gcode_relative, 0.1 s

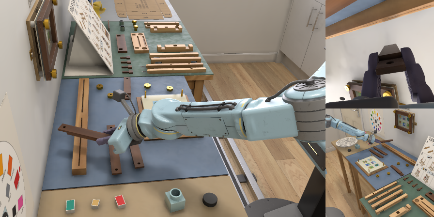R 730 26 82, 79 -37 -49, 43 90 1, 25. Base. Camera 720 718 640, -16 -81 -56, -99 16 6

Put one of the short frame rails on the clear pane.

G91 G1 X-13.4 Y-13.3 Z10.5 A0.0 B0.0 C0.0 S15.6
